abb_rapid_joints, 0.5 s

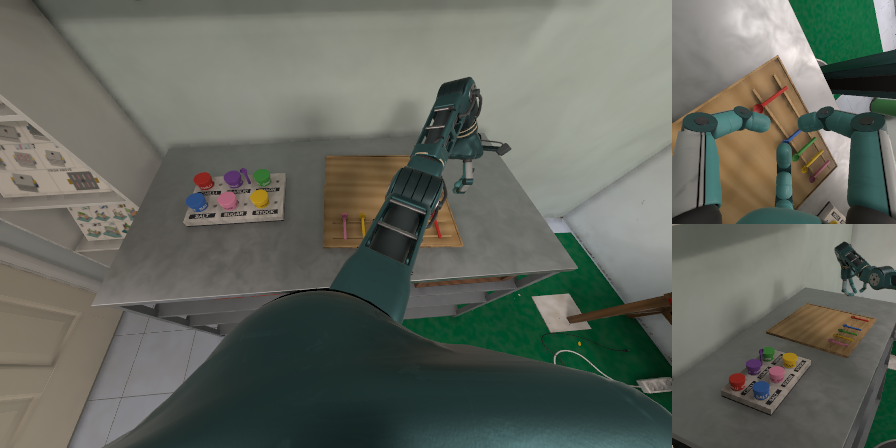R joints 40 71 41 -32 -97 -165, 445 -424 154, -46 9 -88, -26 94 23, 36, tips 0 -26 136, 22 13 136, -23 13 136. Torso joints 574. Base. Camera 98 -15 639, 53 -11 -84, -21 -98 0
MoveAbsJ [39.9,70.6,40.8,-32.1,-96.6,-165.1], vmax, fine, tool0;
g_MoveTo 35.5;
Set_thumb [0.0,-25.9,135.9];
Set_index [22.4,13.0,136.4];
Set_middle [-22.9,13.2,136.2];
Set_torso [574.2];
Set_base [0.0,0.0,0.0];

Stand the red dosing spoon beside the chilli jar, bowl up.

MoveAbsJ [39.9,70.0,41.2,-32.1,-96.3,-164.9], vmax, fine, tool0;
Set_thumb [0.0,-26.1,136.4];
Set_index [21.9,13.1,136.4];
Set_middle [-22.2,13.1,136.5];
Set_torso [537.8];
